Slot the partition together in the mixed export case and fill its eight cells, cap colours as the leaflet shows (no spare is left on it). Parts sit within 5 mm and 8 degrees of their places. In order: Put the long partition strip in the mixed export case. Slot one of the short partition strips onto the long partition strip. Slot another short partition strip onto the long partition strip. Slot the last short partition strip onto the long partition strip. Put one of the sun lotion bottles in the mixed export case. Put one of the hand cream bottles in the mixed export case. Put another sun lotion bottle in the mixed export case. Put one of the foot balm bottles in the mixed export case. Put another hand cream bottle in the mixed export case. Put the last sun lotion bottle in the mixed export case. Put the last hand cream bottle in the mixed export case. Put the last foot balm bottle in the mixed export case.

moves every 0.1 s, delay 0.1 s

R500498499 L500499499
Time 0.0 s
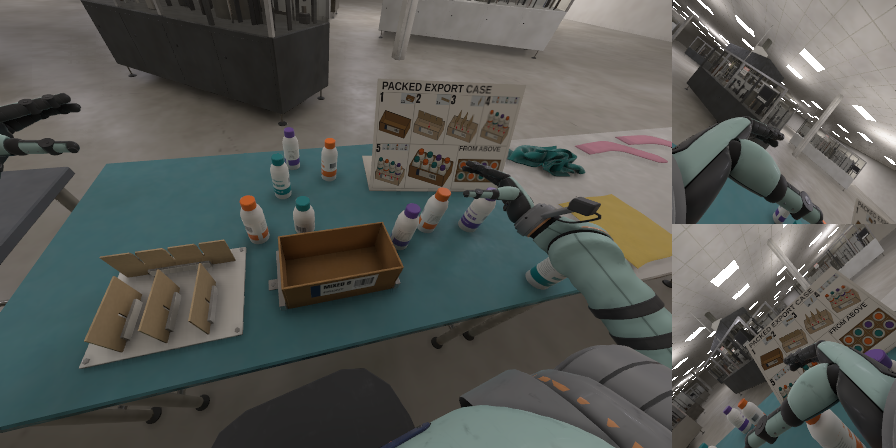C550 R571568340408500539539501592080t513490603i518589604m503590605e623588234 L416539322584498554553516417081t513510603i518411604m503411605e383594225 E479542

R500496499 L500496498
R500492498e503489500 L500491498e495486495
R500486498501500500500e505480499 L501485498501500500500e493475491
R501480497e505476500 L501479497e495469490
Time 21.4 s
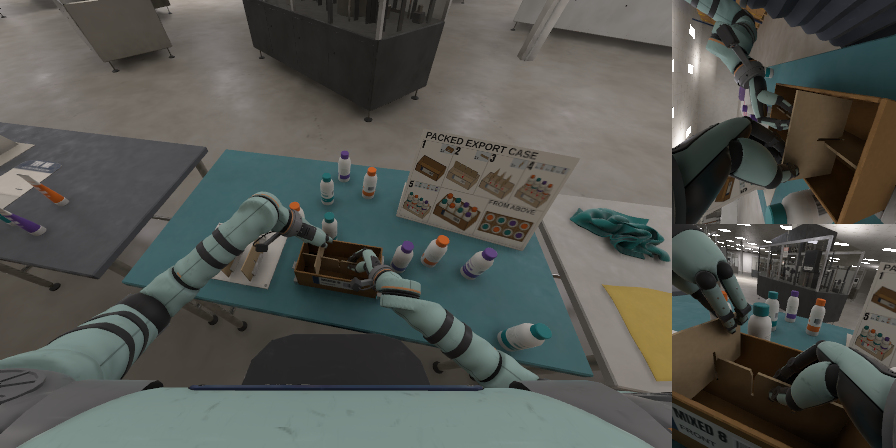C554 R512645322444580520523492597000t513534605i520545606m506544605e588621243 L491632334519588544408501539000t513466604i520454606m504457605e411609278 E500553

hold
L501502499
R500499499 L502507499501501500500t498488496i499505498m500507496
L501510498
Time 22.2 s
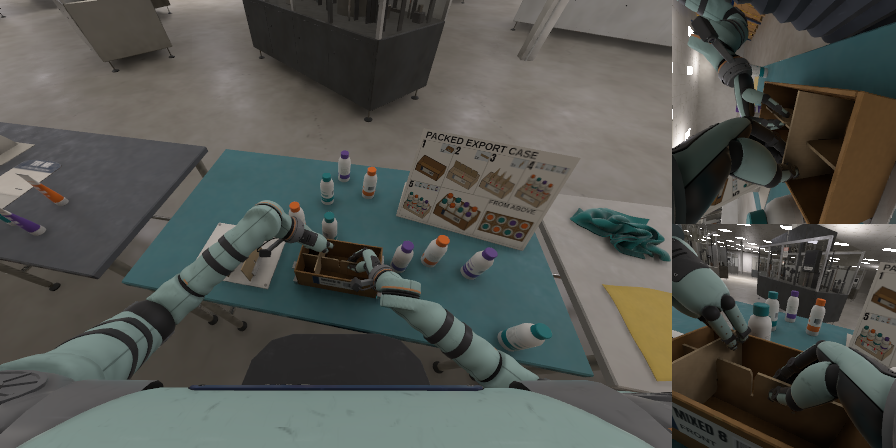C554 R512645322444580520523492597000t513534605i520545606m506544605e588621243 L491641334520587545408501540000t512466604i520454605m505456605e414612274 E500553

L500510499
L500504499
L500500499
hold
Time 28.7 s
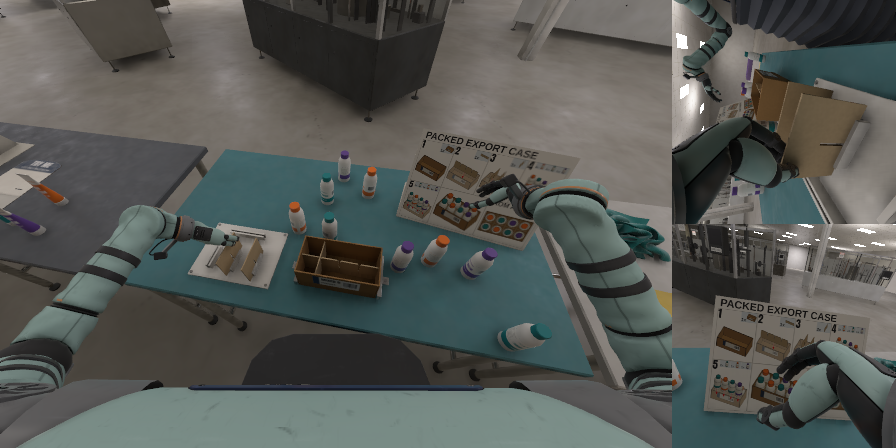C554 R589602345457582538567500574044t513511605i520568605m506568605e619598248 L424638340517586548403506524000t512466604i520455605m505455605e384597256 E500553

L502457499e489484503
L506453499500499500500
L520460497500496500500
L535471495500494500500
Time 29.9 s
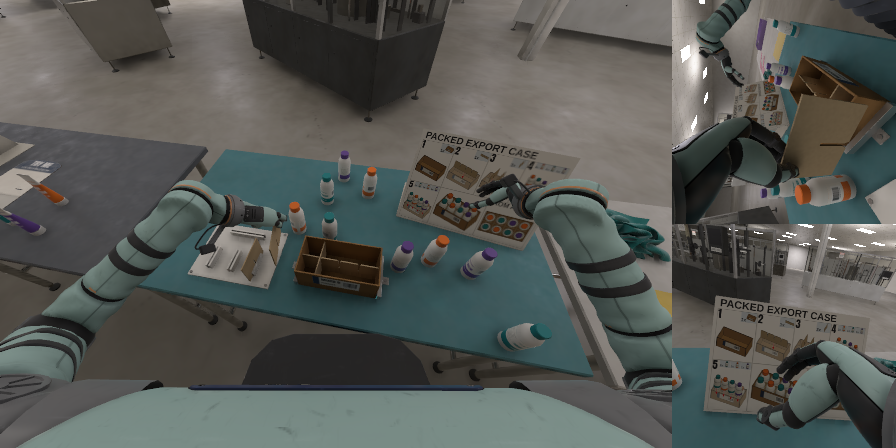C554 R589602345457582538567500574044t513511605i520568605m506568605e619598248 L465614336503587550400505498000t512466604i520455605m505455605e391599268 E500553

L551496493500491499500e542519520
L550497493500491500500e546518519
L547497494500492500500e546515516
L541498494500493500500
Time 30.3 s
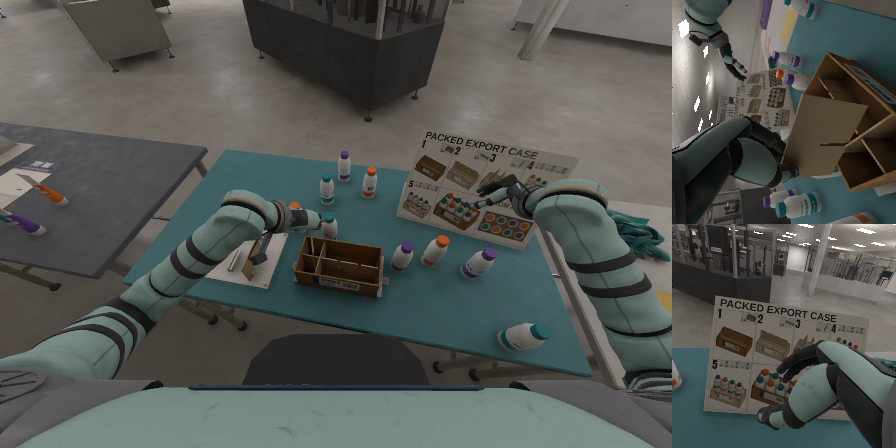C554 R589602345457582538567500574044t513511605i520568605m506568605e618598248 L487614333496586550402505484000t512466604i520455605m505455605e409608277 E500553

L529498495500495499500
L517498496501497499500
L507498497
hold
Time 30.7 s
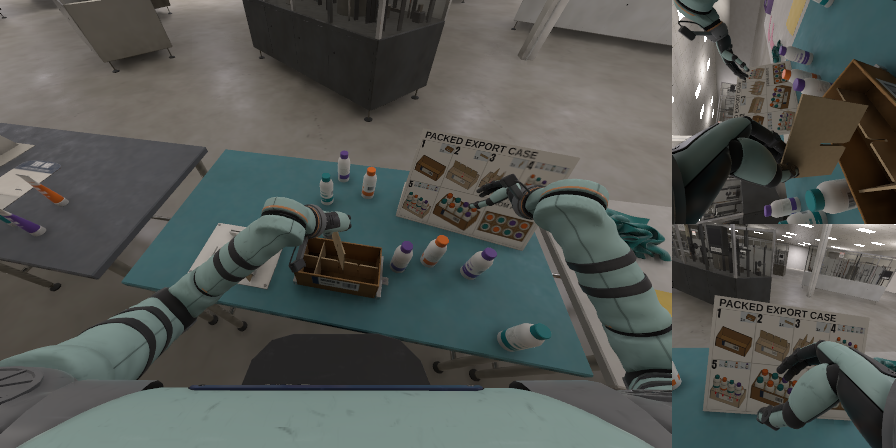C554 R588603345457582538567500574044t513511605i520568605m506568605e618598248 L501613332493586550403506475000t512466604i520455605m505455605e423611281 E500553

L499499499500500500500
hold
hold
L499507498501499499500
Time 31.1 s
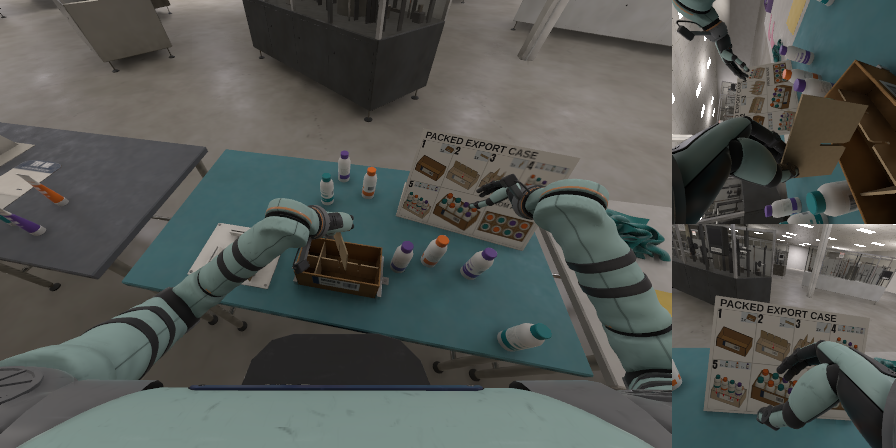C554 R589602345457582538567500574044t513511605i520568605m506568605e618598248 L501613332492586550403506475000t512466604i520455605m505455605e424611281 E500553

L497514498501497498500
L497516498501497498500
L498515498501499498500
L498512498501501499500
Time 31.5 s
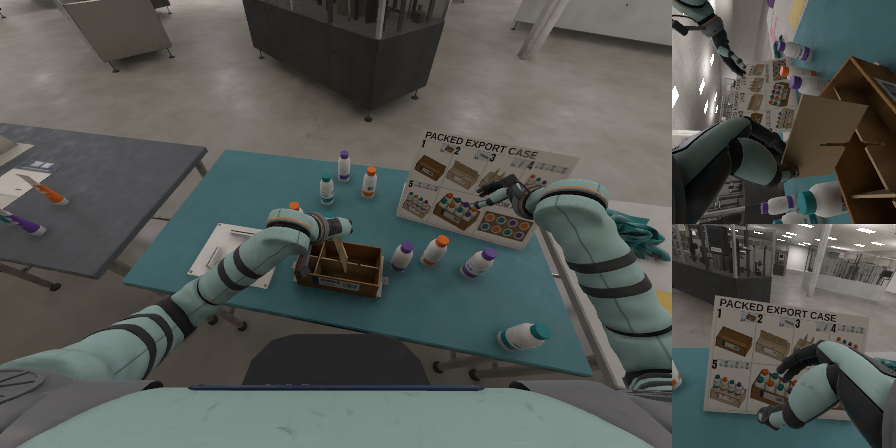C554 R589602345457582538567500574044t513511605i520568605m506568605e618598248 L501619331493586551404508472000t512466604i520455605m505455605e422614276 E500553

L499509499500503500500
L501505500500508500500
L502502500500513500500
L502502499500517499500i499505498
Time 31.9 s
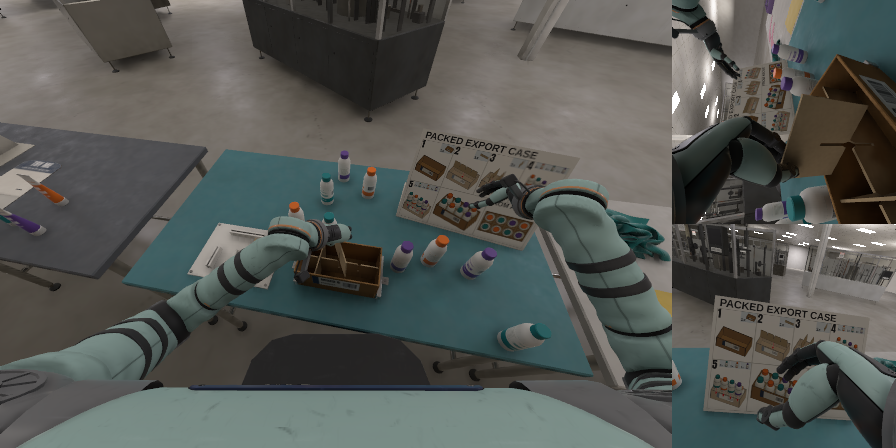C554 R589603345457582538567500574044t513511605i520568605m506568605e618598248 L502623331497586552402509481000t512466604i520455605m505455605e418612277 E500553

L502502499500518499500
L502501499500517500500
L502502500500516500500
L502509500500512499500
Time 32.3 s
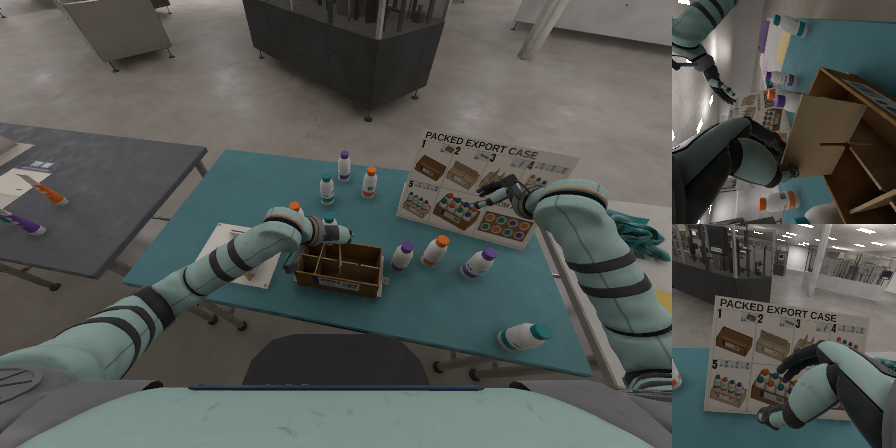C554 R589602345457582538567500574044t513511605i520568605m506568605e618598248 L504625331511585551401509506000t512466604i520455605m505455605e412606283 E500553

L501515499500509499500
L500516498500506500500e500502497
L500513498500504500500e502503497
L499507499e501502499
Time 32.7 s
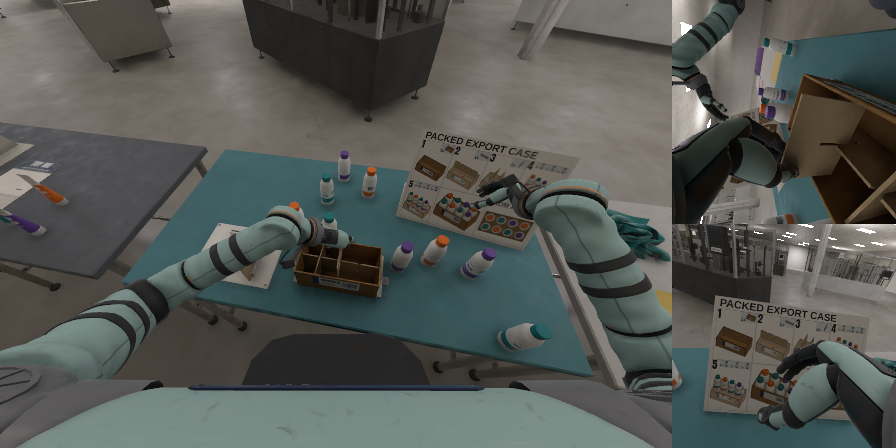C554 R589603345457582538567500574044t513511605i520568605m506568605e618598248 L505631331517585549402509519000t512466604i520455605m505455605e412606282 E500553

hold
L499499499
hold
hold
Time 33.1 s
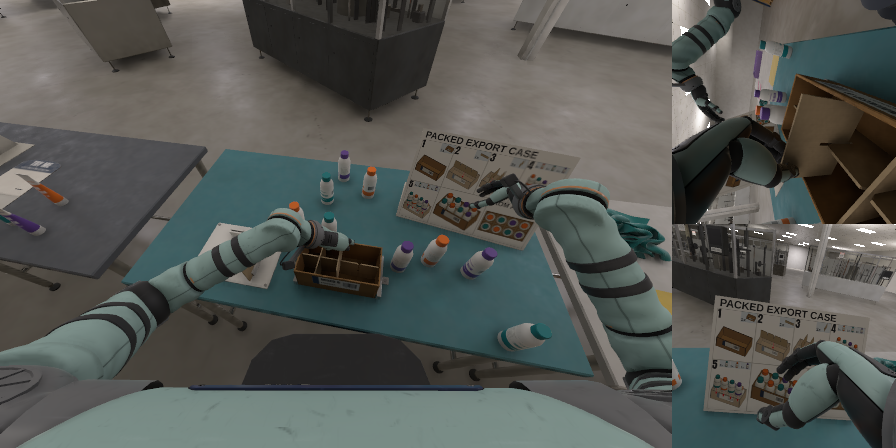C554 R589602345457582538567500574044t513511605i520568605m506568605e618598248 L505633331518585549402509520000t512466604i520455605m505455605e411606282 E500553

L500502498500501501500
L500506498
L500509499
L499512499
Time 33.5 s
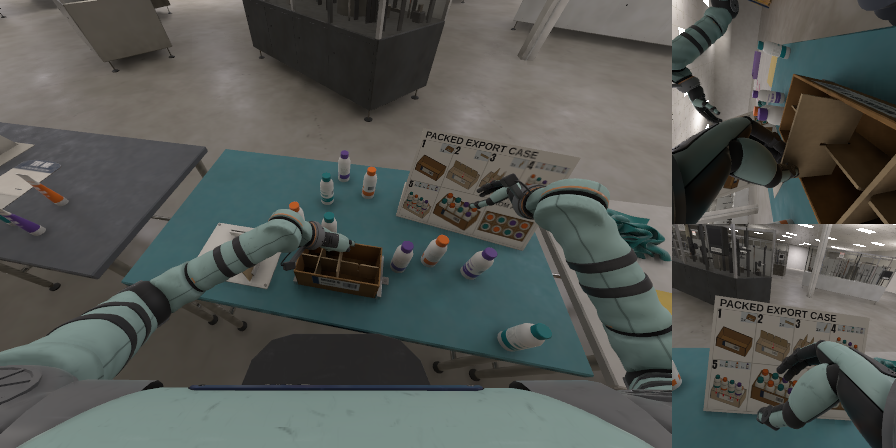C554 R589602345457582538567500574044t513511605i520568605m506568605e618598248 L505635331518586549402508521000t512466604i520455605m505455605e412606282 E500553

L499516499
L499518499
L499515499
L499509499
